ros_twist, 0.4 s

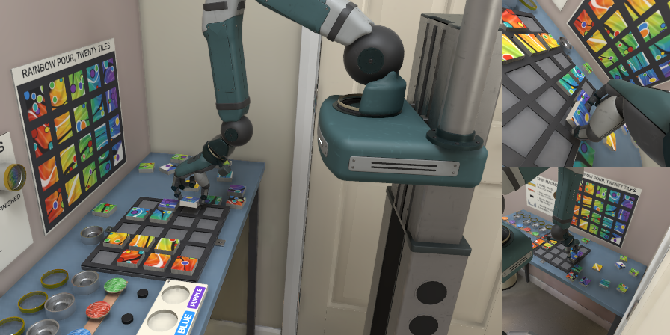R 458 -94 45, 3 -13 -99, 99 -9 5, 25, tips 15 19 124, 15 74 125, 6 44 63. Base. Camera 227 899 593, 7 -91 -41, -100 -9 2

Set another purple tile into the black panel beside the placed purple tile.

twist: {linear: {x: 0.005, y: 0.003, z: -0.032}, angular: {x: 0.02, y: -0.01, z: -0.04}}
gripper: {position: 0.010}
thumb: {thumb_x: 0.000, thumb_y: 0.000, thumb_z: 0.000}
index: {index_x: 0.000, index_y: 0.000, index_z: 0.000}
middle: {middle_x: 0.000, middle_y: 0.000, middle_z: 0.000}
cmd_vel: {linear: {x: 0.000, y: 0.000}, angular: {z: 0.000}}
